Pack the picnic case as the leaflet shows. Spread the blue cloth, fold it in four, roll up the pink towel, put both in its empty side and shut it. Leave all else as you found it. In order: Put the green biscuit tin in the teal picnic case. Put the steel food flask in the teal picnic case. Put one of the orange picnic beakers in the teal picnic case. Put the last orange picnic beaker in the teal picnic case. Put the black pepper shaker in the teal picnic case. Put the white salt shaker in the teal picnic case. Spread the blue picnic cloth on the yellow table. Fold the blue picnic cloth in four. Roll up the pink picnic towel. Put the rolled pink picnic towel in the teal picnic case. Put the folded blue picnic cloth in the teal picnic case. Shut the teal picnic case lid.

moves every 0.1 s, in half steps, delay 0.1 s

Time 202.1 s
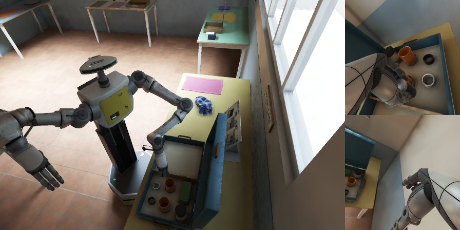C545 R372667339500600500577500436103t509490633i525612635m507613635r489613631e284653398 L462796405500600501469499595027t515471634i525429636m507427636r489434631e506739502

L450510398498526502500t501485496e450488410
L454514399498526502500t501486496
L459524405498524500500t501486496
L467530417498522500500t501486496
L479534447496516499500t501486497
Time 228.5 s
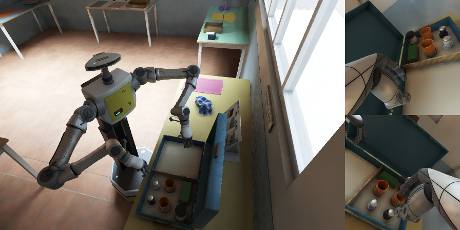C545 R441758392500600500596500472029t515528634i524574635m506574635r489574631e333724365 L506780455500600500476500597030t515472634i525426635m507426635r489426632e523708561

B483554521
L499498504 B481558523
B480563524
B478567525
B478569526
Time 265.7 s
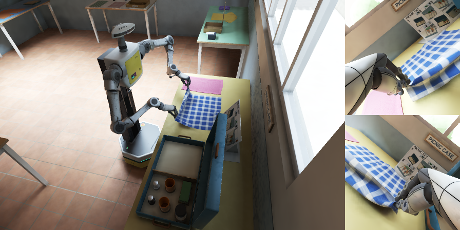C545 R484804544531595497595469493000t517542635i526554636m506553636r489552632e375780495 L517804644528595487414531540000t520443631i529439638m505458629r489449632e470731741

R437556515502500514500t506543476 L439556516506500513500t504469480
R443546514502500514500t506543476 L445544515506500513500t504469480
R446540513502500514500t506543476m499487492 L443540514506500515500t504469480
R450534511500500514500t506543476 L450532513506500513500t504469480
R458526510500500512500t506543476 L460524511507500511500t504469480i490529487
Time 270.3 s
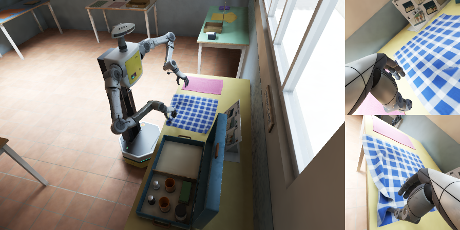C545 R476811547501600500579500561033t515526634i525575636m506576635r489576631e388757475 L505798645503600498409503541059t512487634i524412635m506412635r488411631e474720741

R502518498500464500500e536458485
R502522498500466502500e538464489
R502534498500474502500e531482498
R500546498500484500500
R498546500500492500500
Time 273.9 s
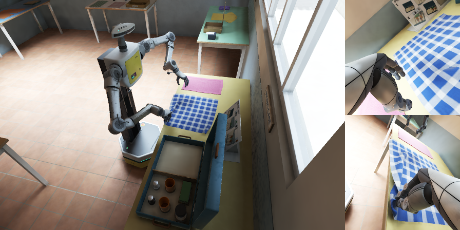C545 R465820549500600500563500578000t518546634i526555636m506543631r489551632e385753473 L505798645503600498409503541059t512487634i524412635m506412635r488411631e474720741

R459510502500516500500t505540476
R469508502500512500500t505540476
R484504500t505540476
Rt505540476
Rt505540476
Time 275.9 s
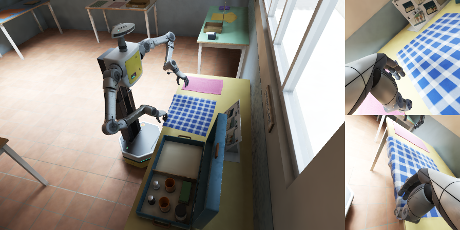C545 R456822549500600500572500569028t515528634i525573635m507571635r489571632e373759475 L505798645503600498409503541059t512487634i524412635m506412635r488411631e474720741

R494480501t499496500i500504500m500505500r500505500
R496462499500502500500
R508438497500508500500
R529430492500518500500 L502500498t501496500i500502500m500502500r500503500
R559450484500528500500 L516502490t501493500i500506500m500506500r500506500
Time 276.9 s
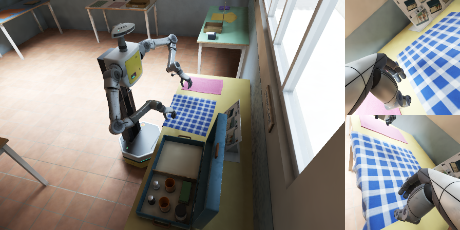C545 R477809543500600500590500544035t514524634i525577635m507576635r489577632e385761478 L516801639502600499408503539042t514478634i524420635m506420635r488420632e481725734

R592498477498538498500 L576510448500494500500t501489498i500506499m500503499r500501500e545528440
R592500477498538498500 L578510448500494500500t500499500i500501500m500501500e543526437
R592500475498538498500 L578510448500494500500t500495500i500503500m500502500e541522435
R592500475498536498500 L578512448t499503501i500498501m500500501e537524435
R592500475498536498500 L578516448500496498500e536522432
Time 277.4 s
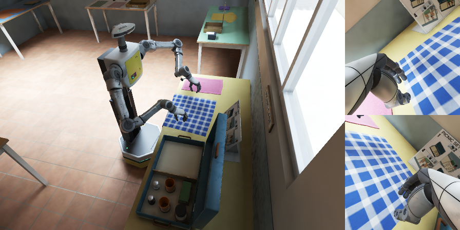C545 R501809537500600500599500511035t514524634i525577635m507576635r489577632e401768488 L537804625501600500406501535032t515473634i524425635m506424635r489423631e493731719

R595502473498536498500 L576522450500496498500m500499500e532526430
R597512473498530498500 L573528452500496498500e528526429
R597526473498520498500 L571536453t500501500e524530427
R593538473499512496500 L569544455e518534426
R582546475 L562546458e514534427
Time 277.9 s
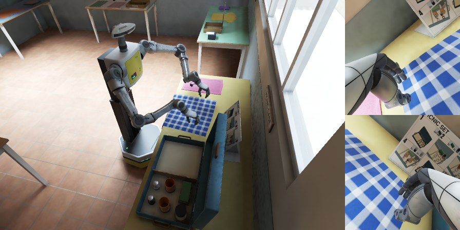C545 R526811530500600500599500484035t514524634i525577635m507576635r489577632e419769500 L557811612501600500405500532035t514475634i524424636m506423635r489423631e501737701

R557550482 L547550470e507532438
R532548488 L529548482
R511542495 L511544493
R502532500 L500534500
R498518500 L496518499
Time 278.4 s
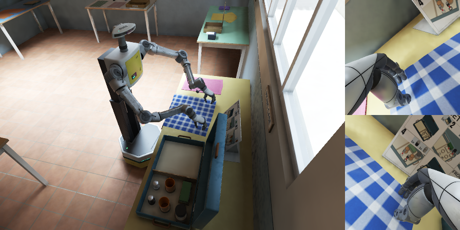C545 R540824527501600500598499481036t514524634i525577635m507576635r489577632e428768508 L569823605501600500405501532036t514475634i524424636m506423635r489423631e503744688

R496506499500500500500
hold
hold
R498498500
R498500500 L498500502
R498502500 L498504502
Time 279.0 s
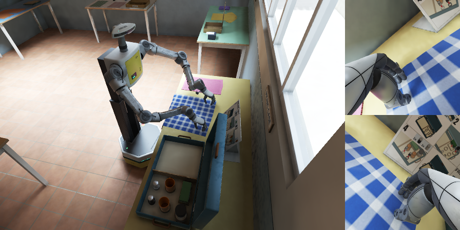C545 R540826527501600500598499482036t514524634i525577635m507576635r489577632e428769509 L569826605502600500405501532036t514475634i524424636m506423635r489423631e502746687

hold
R500504500 L498506500i500500499
R506504499500498500500 L502506500500498500500
R514504498t500501500 L506504501i501500500
R527502498500496500500 L514504504500496500500
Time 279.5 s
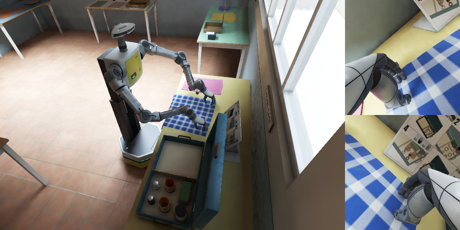C545 R541826527501600500598499482037t514523634i525577635m507576635r489577632e429768510 L569826605502600500405501531036t514476634i525424635m506423635r489423631e502746687

R533502498500494498500 L520504505500494500500
R536502499500494498500t500503500 L522504505500494500500t500498500
R536502499498494498500 L521502507500494498500i499499500
R537502497498494500500t501504500 L521502507500494498500t501497500
R533502498 L520502505500494498500t501496500
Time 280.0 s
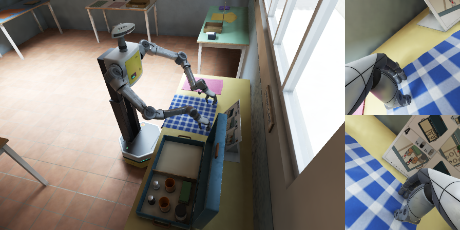C545 R549826526501600500599499487037t514523634i525577635m507576635r489577632e437764514 L573826606501600500404501528037t514477634i525424635m506423635r489423631e503746684

R524502499500496498500 L514500502i500499500
R514500500 L510500501500498498500
R504500499 Lt501496499
hold
hold
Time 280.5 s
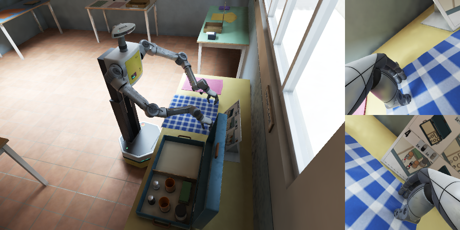C545 R555826526501600500599499490035t514525634i525576635m507576635r489577632e442760518 L577826607501600500403501525036t514475634i525423635m506423635r489423631e503746683

hold
Lt500499500
hold
Lt500500501
R496496499t500498499i500503500m500503500r500503500 L498494500t499504500i501496500m500496500r500497500
R496482499t499493499i500506500m500507500r500507500 L498480500t499509500i501492500m500493500r500493500
R488464500t498489500i500509500m500509500r500509500 L489464505500500500500t498513500i500491500m500491500r500490500
R465448503500502500500t498490500i500509500m500509500r500509499 L470448514500502500500i500492500m500492500r500491500
R437454505500504500500 L444454526500504500500
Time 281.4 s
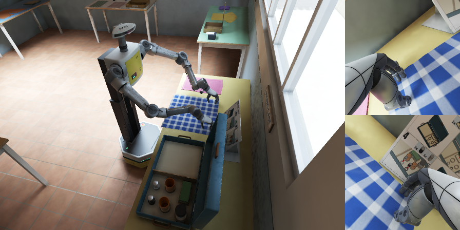C545 R554823526501600500599499490047t513519634i525583635m507583635r489584632e441760515 L577823607502600500403501525050t513482634i525416635m506416635r488416632e503745685

R414474508500506500500r500503500 L422472536500504500500i500498500e487484565
R400494510500506500500 L409492542500506502500
R395502512500506500500 L405502545500508502500
R395504512502506500500e422534469 L407504544500508502500
R395504512502508502500e423528473 L407504544502506502500
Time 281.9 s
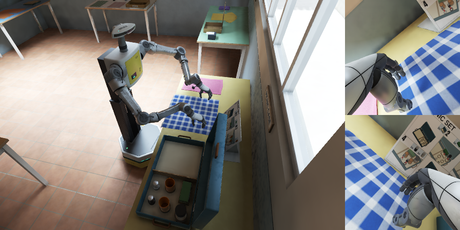C545 R534817528502600499599498485059t513513634i525588635m507588635r489590632e423769504 L558817616502600500404502529059t512487634i525411635m506411635r488411632e498741703

R406510509e430526482 L416510539502506502500
R428524506500504502500e446524494 L435522529
R455534504e465520501 L459534520500502502500
R478536501500502502500e483514506 L481536509500502502500
R492530501e495508507 L494530503
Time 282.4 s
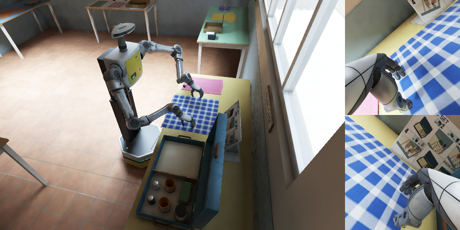C545 R513821530502600499598498480059t513513634i525588635m507588635r489590632e406776500 L540821624501600500406501533059t512487634i525411635m506411635r488411632e491743714

hold
hold
hold
L496498499
R498500500 L498500500
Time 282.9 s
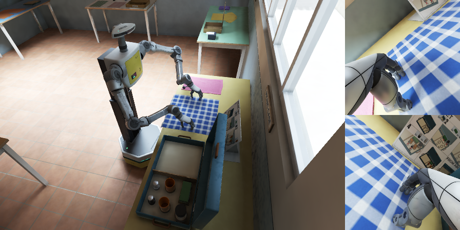C545 R513825531501600499598499480059t513513634i525588635m507588635r489590632e405777501 L539825625501600500406501534059t512487634i525411635m506411635r488411632e490745714

R498504500 L498502500
R498506500 L498504500
R498504500 L498504500
R498504500 L498502500
L498504500
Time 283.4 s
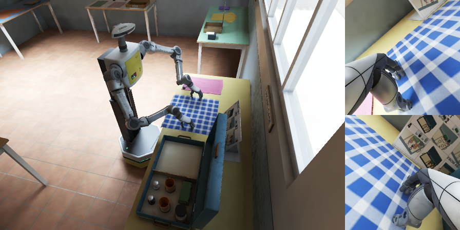C545 R513826530501600499598499480059t513513634i525588635m507588635r489590632e405778501 L539826625501600500406501533059t512487634i525411635m506411635r488411632e490746714

hold
R498504500m499500500
Rt501504500i500497500m499497500r500497500 Lt501496500i500503500m500503500r500503500
Rt501506500i500495500m500495500r500495500 Lt501495500i500505500m500505500r500505500
Ri500495500r500495500 Lr500505500
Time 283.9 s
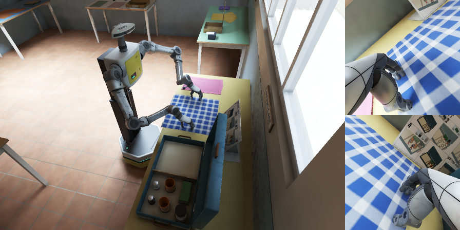C545 R512826531501600499598499480057t513514633i525587635m506587635r489588632e405778501 L539826625501600500406501533058t512487634i525413635m506413635r488412632e490746714

Ri500495500m500495500r500495500 Lt501495500i500505500m500505500r500505500
Ri500495500m500495500r500495500 L498502500i500505500m500505500r500505500
Rt501504500i500495500r500495500 Lt501495500i500505500r500505500
Ri500496500m500496500r500495500 Lt501495500i500505500m500504500r500505500
R498502500t501505500i500495500m500496500r500494500 Li500505500m500504500r500506500
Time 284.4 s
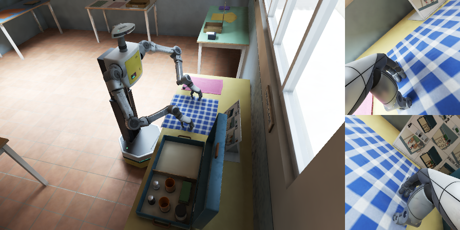C545 R513826531501600499598499480046t513517634i525580635m507580635r489579632e405778501 L539826625501600500406501533047t513483634i525419635m506420635r489421632e490746714

Rm500496500r500494500 Lt501495500i500505500m500504500r500506500
Rt501504500i500495500m500496500r500494500 Lt501495500i500505500m500504500r500506500
R496504499t501504500i500495500m500496500r500494500 Lt501495500i499505500m500504500r500506500
Ri500495500m500496500r500494500 Lt501494500i499505500m500504500r500506500
Rt501505500i500495500m500496500r500494500 Lt501494500i500505500m500504500r500506500
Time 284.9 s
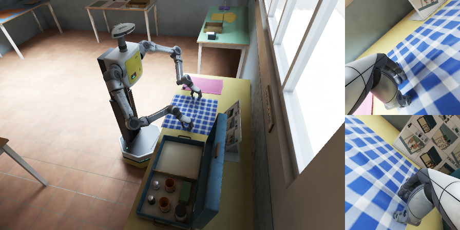C545 R512826531501600499598499480036t514521634i525573635m506573635r489570632e405778501 L539826625501600500406501533036t514478634i525425636m506427635r489430632e490746714

R498504500i500495500m500496500r500494500 L498504500t501494500i500505500m500504500r500506500
R498502500t501505500i500495500m500496500r500494500 Lt501494500i500506500m500504500r500506500
Ri500495500m500496500r500494500 Lt501494500i500506500m500504501r500506500
Rt501505501i500495500m500496501r500494500 Lt501493500i500506500m500504501r500506500
R498504500i500494500m500496501r500494500 L496502499t501493500i500506500m500505500r500506500
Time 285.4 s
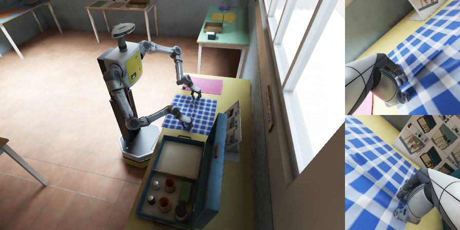C545 R512826530501600499598499480024t515526634i525566636m506567635r489560632e405778501 L539826625501600500406501533022t515472635i525433636m506433636r489440632e490746714

Rt501506500i500494500m500495500r500494499 Lt501493500i500507500m500506500r500506499
R498504500t501508500i500494500m500494500r500494499 Lt501493499i500507499m500506499r500506499
R498502500t501508500i500494500m500494500 Lt501493499i500507499m500506499
Rt501507500i500493500m500494500r500498500 L498504500t501493500i500507500m500505500r500502500
Rt501508499i500493498m500493499 Li499506500m500505500
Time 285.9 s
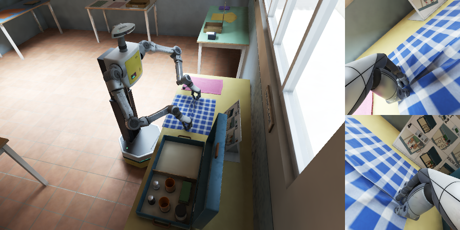C545 R512826531501600499598499480011t515532635i525558636m506560636r489552631e405778501 L539826625501600500406501533006t516464635i525441636m506441635r489448631e490746714

R498504500t501508499m500493499 Lt500498500i499507499m500505500
Rm500495499 L498504502m500506499
Rt502516495i498493497m500495497 L498504502t502481494i497511496m500505497
Rt504533487i495485493m499491495 Lt504465485i495518492m499508495
Rt506546476i493478488m498486492 L498502502t507453475i493525487m499512492
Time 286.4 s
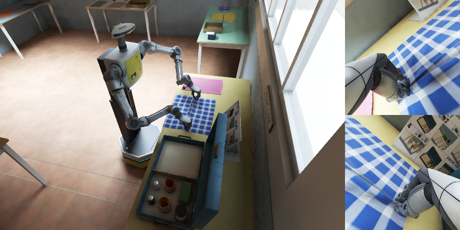C545 R512826531501600499598499480000t516536635i525550634m507555636r489551631e405778501 L539826625501600500406501533000t516462635i525446636m507445636r489449631e490746714

R498502500t506545477 Lt507454475
Rt506544477 Lt506454475
Rt506545476 Lt506454475m497513493
Rt506545476 Lt506454475
Rt506545476m496485492 Lt506455475i493524487
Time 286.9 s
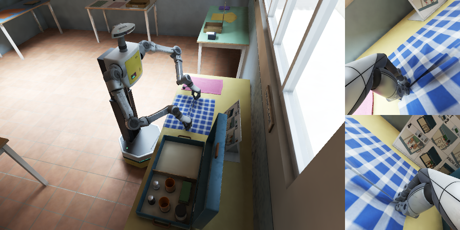C545 R512826531501600499598499480000t516538634i525552635m509555636r489551631e405778501 L539826625501600500406501533000t517461635i525447635m507444636r489449631e490746714

R498496500t506545476 L498496500t506455475
R498480500t506544477 L498480500t506455475
R498454500t506544476 L498454500t506455475
R498418500t506544476 L498418500t506455475
R496394499t506544477 L498394498t506455475e522434513
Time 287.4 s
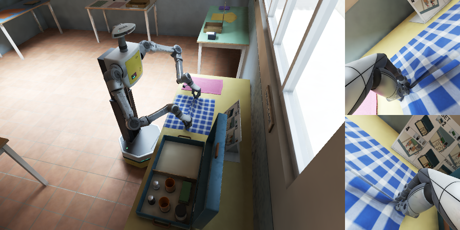C545 R513822531501600499598499480000t516538635i525552635m505555636r489551631e406777500 L539822625500600500406501533000t517460635i525447635m505444636r489449631e490744715

R496384497500502498500t506544477 L503384494500502500500t506455475
R497388495500504498500t506544477e530462476 L510386485500504500500t506455475
R497394492500510498500t506544477e533464480 L525394469498508498500t506455475
R495406489498516498500t506544477 L543406452498512498500t506455475
R494428485498520498500t506544476 L556428435499516496500t506455475
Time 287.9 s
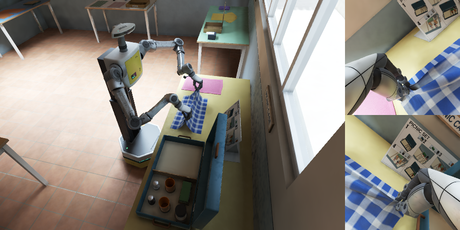C545 R512792529503600499597497475000t516538635i525552635m505555636r489551631e411769494 L543792620502600499407502537000t517460635i525447635m505444636r489449631e496727717

R494444483497522495500t506544476 L565444424497520495500t506455475
R495456481497524495500t506544477 L570454421495522493500t506455475
R494460483497526495500t506544477 L570458421495522493500t506455475e538484429
R492462483497526495500t506544477 L570462419495520493500t506456476e537482424
R492462483497526494500t506544476 L572460419495520493500t506456476
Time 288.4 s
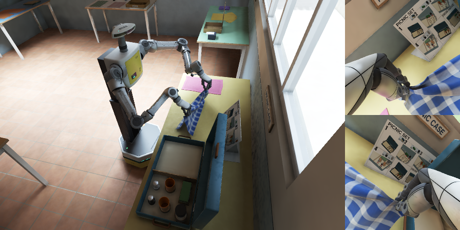C545 R511780525506600496590493457000t516538635i525552635m505555636r489551631e416766494 L559780603505600496414506551000t517459635i526446636m505446635r489449631e505721703

R493462481497526494500t506544476 L572462419495522493500t506456476
R492462483495524495500t506544477 L572462419495522493500t506456476m500512494
R492462483495524495500t506544477 L572462419495520491500t506456476
R492462483497526495500t506544476 L570462421495520491500t506456476
R492464483497526495500t506544476e523486505 L569462423495520491500t506456476
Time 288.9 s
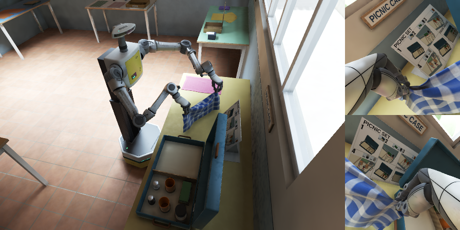C545 R510770520511599491576486437000t516538635i525552635m505555636r489551631e420765497 L580770580508599491427512568000t517459635i526446636m505447635r489449631e513716682

R494466485497522495500t506544476 L562466432495518493500t506456476
R495474489497516495500t506544476 L546474448497514494500t506457475
R495484493498510498500t506544476 L526484469499508496500t506457475
Rt506544476 L512492490t506457475
Rt506544476 L502496500498500498500t506457475
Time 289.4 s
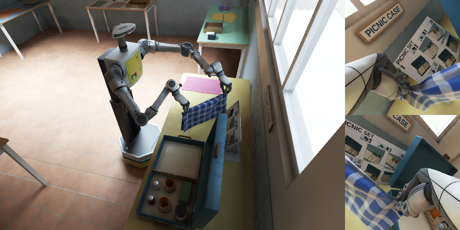C545 R510764517512598487566482427000t517538634i525552635m505555636r489551631e424763498 L593764566510599487437516576000t517458635i526446636m505447635r489449631e516711661

Rt506544476 Lt506457476
Rt506544476 L496500501t506457476
Rt506544476 Lt506457475
R498498500t506544476 Lt506457475
Rt506544476 L496500501t506457475
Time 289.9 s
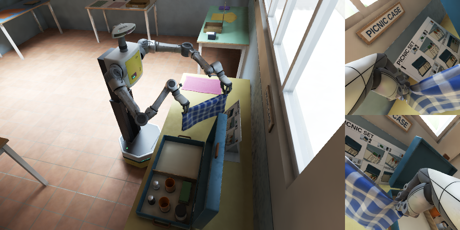C545 R509764517512598487565482426000t517538634i525552635m505555636r489551631e424763498 L593764566511598486437517576000t517458635i526446636m505447635r489449631e516711661

Rt506544476 Lt506457476
Rt506544476 Lt506457476
Rt506544476 Lt506457475
Rt506544476 Lt506457475
Rt506544476 Lt506457475
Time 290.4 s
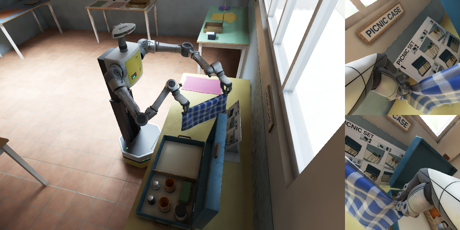C545 R509764517512598487565482426000t517538634i525552635m505555636r489551631e424763498 L593764566511598486437517576000t517458635i526446636m505447635r489449631e516712661

Rt506544476 Lt506457476
Rt506544476 Lt506457476
Rt506544476 Lt506457475
Rt506544476 Lt506457475
Rt506544476 Lt506457475
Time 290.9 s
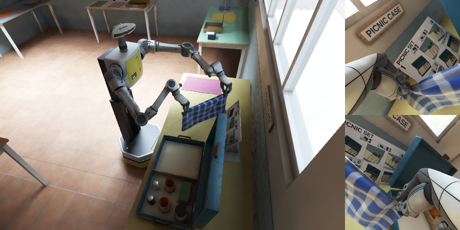C545 R510764517512598487565482426000t517538634i525552635m505555636r489551631e424763498 L593764566511598486437517576000t517458635i526446636m505447635r489449631e516712661

Rt506544476 Lt506457476
Rt506544476 Lt506457476
Rt506544476 Lt506457475
Rt506544476 Lt506457475
Rt506544476 Lt506457475
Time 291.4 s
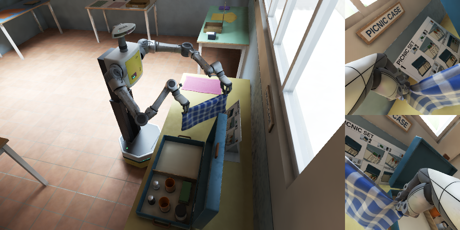C545 R510764517512598487565482426000t517538634i525552635m505555636r489551631e424763498 L593764566511598486437517576000t517458635i526446636m505447635r489449631e516712661

Rt506544476 Lt506457476
Rt506544476 Lt506457476
Rt506544476 Lt506457475
Rt506544476 Lt506457475
Rt506544476 Lt506457475
Rt506544476 Lt506457476
Rt506544476 Lt506457476
Rt506544476 Lt506457475
Rt506544476 Lt506457475
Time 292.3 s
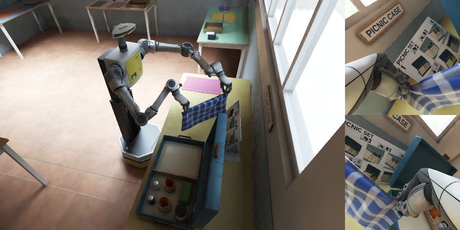C545 R510764517512598487565482426000t517538634i525552635m505555636r489551631e424763498 L593764566511598486437517576000t517458635i526446636m505447635r489449631e516712661

Rt506544476 Lt506457475
Rt506544476 Lt506457476
Rt506544476 Lt506457476
R493504507500502500500t506544476 L493504507500502500500t506457475
R488514516t506544476 L487514518500504500500t506457475
R479532535500502500500t506544476 L477532537500506500500t506457475e499514534
R468552556500504500500t506544476e481568566 L466552556500508500500t506457476e496522558
R460568569498504500500t506544476e468602611 L458568569500508500500t506457476e490534571
R457576575498504500500t506544476e458590601 L457574575498506498500t506457475e486542575
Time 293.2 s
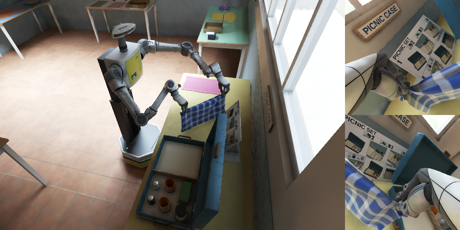C545 R507769521512598487564482426000t517538634i525552635m505555636r489551631e422770504 L590769571511599486440517578000t517458635i526446636m505447635r489449631e515714669

R456580573t506544476e455560564 L455578575496504497500t506457475
R456580569496502497500t506544476e454544542 L456580571t506457476
R456582567t506544476e448548551 L454582568496502499500t506457476
R458580569498500498500t506544476e442548565 L456580567t506457476
R458580571498500498500t506544476e444542557 L456582571496500499500t506457475
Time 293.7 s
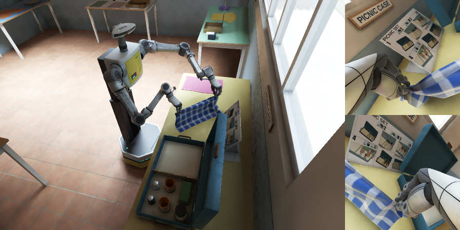C545 R495791541513598484562480424000t517538634i525552635m505555636r489551631e410787523 L579791591512598484443520580000t517458635i526445636m505447635r489449631e509726690

R456580571496500497500t506544476e449532543 L456580571496500497500t506457475
R456582569t506544476e455526536 L456580569t506457476
R458580567498500498500t506544476 L458578567498500498500t506457476
R461572561t506544476 L461572563498500498500t506457475
R464558554t506544476 L464558556t506457475
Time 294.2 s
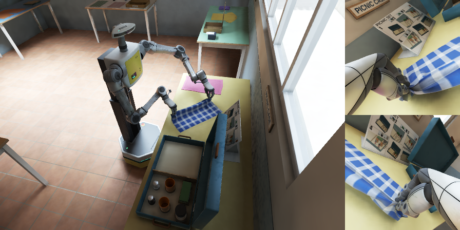C545 R484812559515597482562476425000t517538634i525552635m505555636r489551631e396796535 L568812609514597481443523579000t517458635i526445636m505447635r489449631e497741705

R472544544500500500500t506544476 L470544544498500500500t506457476
R477532537t506544476 L475532535t506457476
R483520524t505539480i494480490m500488493r500502501 L485520524t505461480i493522489m501508495r500498501
Rt502521491i498496497m501500497r500510501 Lt501482491i498504497m501496498r500490501
Rt499496499i500515501m502517500r500523502 Lt498506498i499487500m501486500r500477502
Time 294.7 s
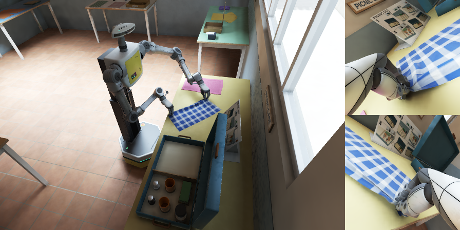C545 R478823571515597481561476425000t517539634i525552635m505555636r489552631e390799542 L562823620514597480444525579000t517458635i526446636m505447635r489448631e489748713

Rt498486500i501520501m502516500r500517500 Lt497516500i500482501m501482501r500483500
Rt497482502i500522500m501518500r500508499 Lt497520501i499481499m501481501r500492499
R498498500t498489501i499511499m500508499r500505499 Lt498512501i499490499m500491501r500495499
R498498500500500498500t500497500i499503499m500504500 Lt499503500i499497499
Ri500498500m500499500e507498493 L496498499i500501500
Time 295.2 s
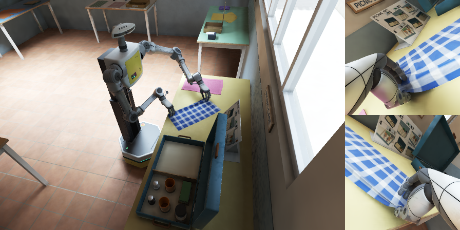C545 R478823571515597481562476425034t514526634i525576635m507575635r489572632e390799542 L562823620514597480444524579033t515474634i525424635m507424635r488428632e489748713

Rt500501500 Lm500501500
hold
R495496505502500502500 L495494503502500500500
R488490514505500505500 L488488514506500503500
R485476520509500507500t499496500i500504500m500504500r500504500 L485474520511500508500t499504500i500496500m500496500r500496500
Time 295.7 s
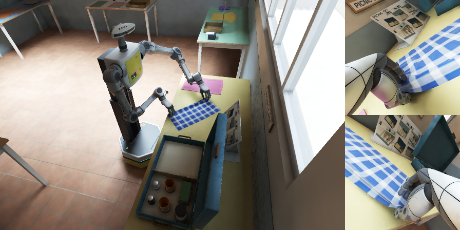C545 R478823571516597482561476425031t515527634i525574635m507575635r489575632e390799542 L561823620514597481443524579032t515474634i525425635m506425635r488425632e489748713

R485458520513500510500t499493500i500507500m500507500r500507500 L485456520515500510500t499507500i500492500m500492500r500492500
R490436515516500512500t498490500i500510500m500510500r500510500 L490434513516500512500t498510500i500490500m500490500r500490500
R495418507518500515500t498490500i500510500m500510500r500510500e528496546 L493416505520500515500t498510500i500490500m500490500r500490500
R500418502516500514500i500507500e516498575 L498416500518500513500
R498438498512500512500e504498587 L498434498515500510500
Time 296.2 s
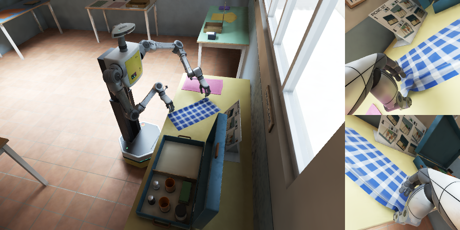C545 R475810576506600494563491423052t513516634i525585636m507585635r489586632e393799549 L559811625505600493442509581053t513484634i525414635m506414636r488414632e495730716

R496464497507500507500e499500566 L496460499509502507500
L496480499
R498496500
hold
hold
